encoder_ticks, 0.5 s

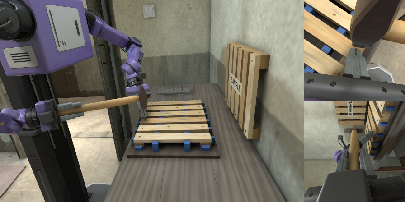R joints -6 74 83 134 93 -90 -133, 187 -153 949, 90 44 -1, 7 -15 -99, 25. L joints 51 39 88 118 20 52 13, 383 -35 865, 28 -58 -77, -90 -44 0, 1. Torso joints 831. Base. Camera 554 -709 1193, -18 91 -36, 98 15 -10
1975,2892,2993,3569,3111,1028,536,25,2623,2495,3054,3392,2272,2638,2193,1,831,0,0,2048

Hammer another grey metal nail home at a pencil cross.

1979,2878,2992,3555,3058,977,584,0,2629,2514,3052,3412,2279,2646,2190,16,831,0,0,2048
